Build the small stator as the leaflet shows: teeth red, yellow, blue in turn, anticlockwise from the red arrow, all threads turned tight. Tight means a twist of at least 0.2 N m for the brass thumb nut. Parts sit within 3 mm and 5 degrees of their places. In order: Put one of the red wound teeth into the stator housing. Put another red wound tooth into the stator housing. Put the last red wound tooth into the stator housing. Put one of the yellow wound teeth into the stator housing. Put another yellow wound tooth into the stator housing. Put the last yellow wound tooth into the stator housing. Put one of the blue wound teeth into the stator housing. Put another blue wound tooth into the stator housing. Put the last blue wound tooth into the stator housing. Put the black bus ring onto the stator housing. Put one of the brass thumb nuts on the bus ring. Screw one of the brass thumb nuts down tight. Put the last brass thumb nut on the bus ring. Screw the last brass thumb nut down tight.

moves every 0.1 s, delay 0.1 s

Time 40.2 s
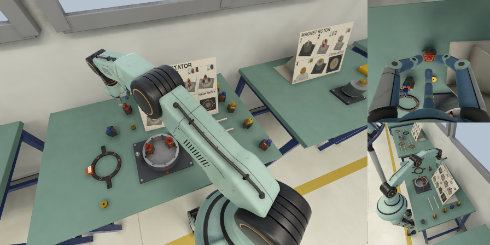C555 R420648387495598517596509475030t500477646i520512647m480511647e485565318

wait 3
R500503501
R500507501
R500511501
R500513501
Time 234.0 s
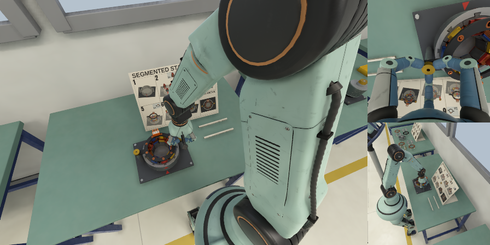C555 R497651331501600501410501543020t500481632i515509631m484509632e525514292

R500499499500551501500
R501499499501552501500
R501499499501552501500
R500499499500552501500i490492493
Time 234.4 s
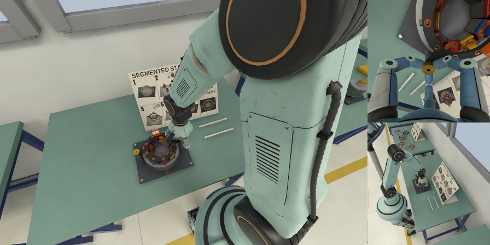C555 R497651331501600501466500594020t500482632i515509631m485509632e525514292

R500499499500552501500
R500499499501552500500
R500499499501552500500
R500499499501551501500
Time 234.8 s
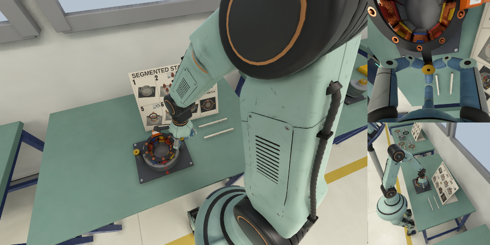C555 R497651331501600500543499590020t500482632i516509631m485510632e525514292

R500499499501551501500
R500499499501552500500m510490491
R500499499501551500500
R500499499501552501500
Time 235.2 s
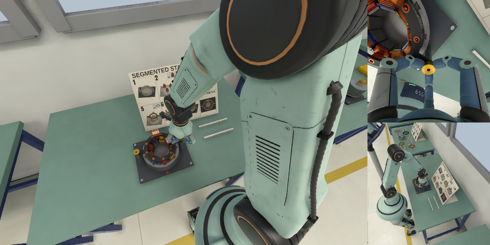C555 R498651331501600501597499524020t500481632i516508632m485509632e525514292

R500499499500552501500
R499499500500550501500
R499499500501541500500
R499499500501529500500
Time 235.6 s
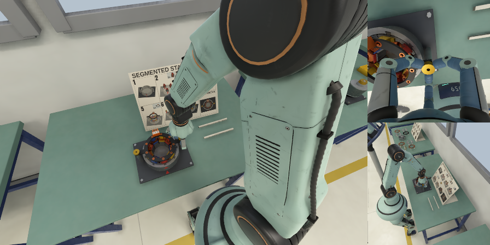C555 R498651331501600500591499458020t500481632i516508632m485509631e525514292

R499499500500516500500
hold
hold
R500499500500499500500t500507496i492495494m507493494
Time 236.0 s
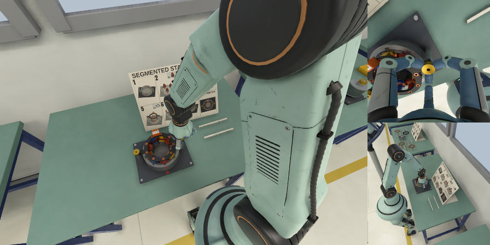C555 R497651331501600500575500434020t500481632i516508632m485509631e525514292

R500499500500496500500t500502499i497498498m503497498
R499499500500487500500t500499500i501500500m499500500
R499499500500476500500t500497500i503501500m498502500
R500500500500463499500t500496500i503501500m497502500
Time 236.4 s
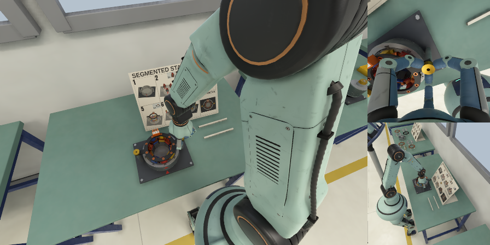C555 R497651331501600501581500441022t500480632i516509632m484509632e525514292

R500500500500453499500
R500500500499450499500
R500500500499449499500i501501500m498501500
R500500500499448500500
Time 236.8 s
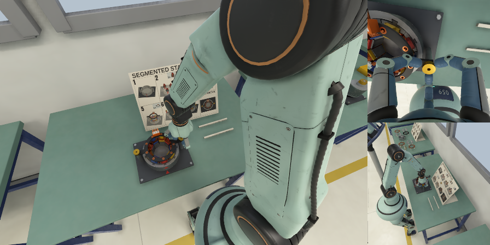C555 R497651331501600501600499502029t500476632i519510632m481511632e525514292

R500500500499448500500i501502500
R500500500500449499500
R500500500500448499500
R500500500499448499500
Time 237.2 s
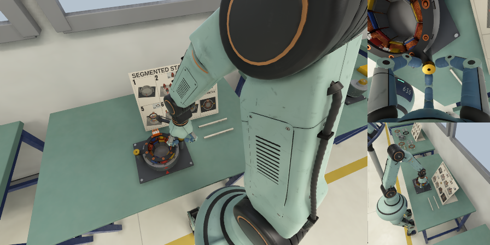C555 R497651331501600501569499572031t500476632i520512632m480512632e525514292

R500500500499449500500
R500500500499448500500
R500500500500449499500
R500500500500449499500
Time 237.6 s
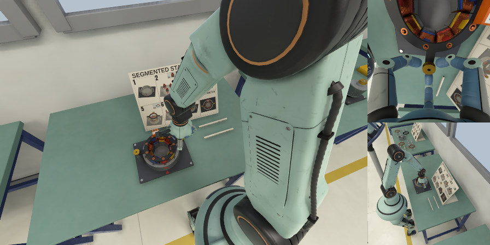C555 R497651331501600500497500600031t500476632i520512632m480512632e525514292

R500500500499448499500
R500500500499448499500
R500500500499448500500
R500500500500448500500
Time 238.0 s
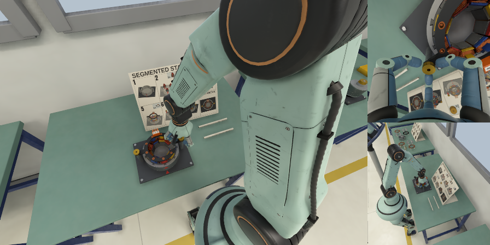C555 R497651331501600501421501561031t500476632i520512632m480512632e525514292

R500500500500449499500
R500500500500449499500
R500500500499448499500
R500500500499448499500
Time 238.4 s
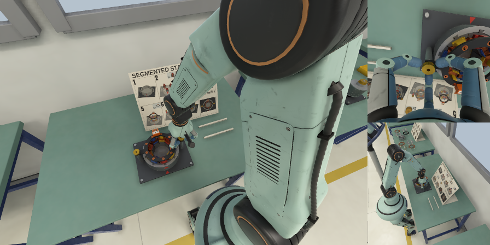C555 R497651331501600501400501497031t500476632i520512632m480512632e525514292

R500500500500448499500
R500500500500448500500
R500500500499449500500
R500500500500449499500
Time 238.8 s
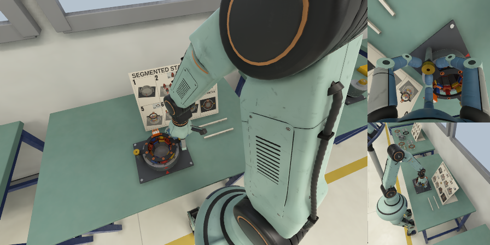C555 R497651331501600501432501427031t500476632i520512632m480512632e525514292

R500500500500449499500
R500500500500449499500
R500500500499450499500
R500500500499459500500
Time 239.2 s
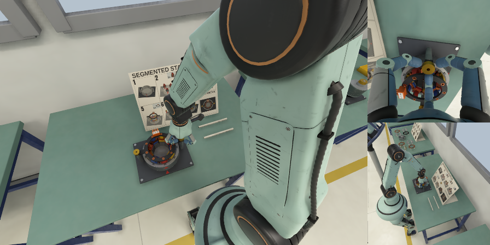C555 R497651331501600501503501400031t500476632i520512632m480512632e525514292

R500500500500471500500
R500500500500484500500
R500500500500495500500
hold
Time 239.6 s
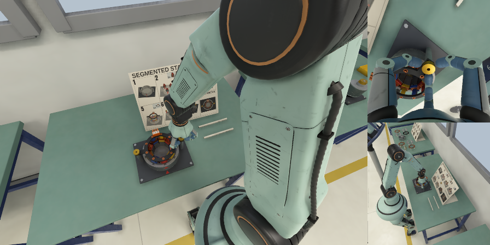C555 R497651331501600501547500412031t500476632i520512632m480512632e525514292

hold
R500500500500501500500t500505500i496498500m504498500
R500500500500504500500
R500500500500513500500t500505500
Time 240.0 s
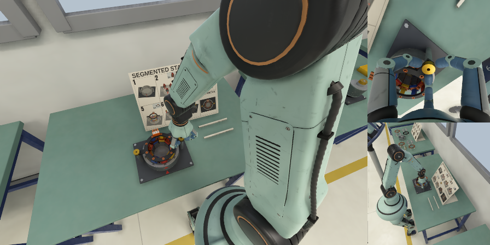C555 R497651331501600501547500411028t500478632i519511632m481511632e525514292

R500500500500523500500t500499500i496497500m504498500
R500500500500536500500t500499500i500499500m499500500
R500500500501546501500t500503498i495497497m504497497
R500500500501551501500t500508496i491495494m509494494
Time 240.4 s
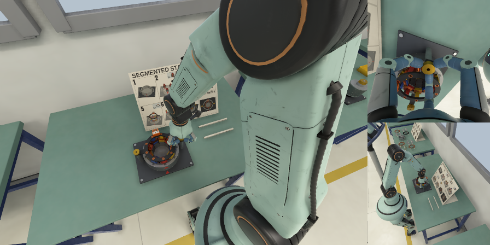C555 R497651331501600500505500400024t500479633i517509633m483510633e525514292

R500500500500552500500t500510494i487493491m513492491
R500500500500553500500
R500499500501552501500t500508495
R500499500501552501500
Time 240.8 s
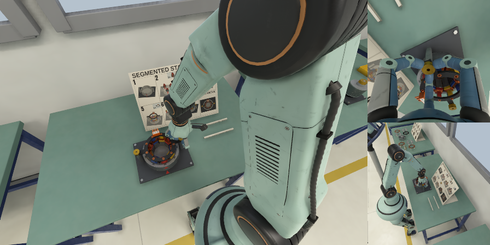C555 R497651331501600501433501426020t500481632i516508631m485510631e525514292

R500499500500553501500
R500499500500552501500
R501499500501551501500
R501499500501552500500
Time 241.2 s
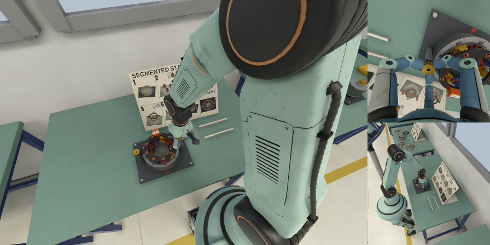C555 R497651331501600501400501495020t500481632i516508631m485510631e525514292

R500499499500552501500
R500499499500552501500
R501499500500552501500
R501499499501552501500
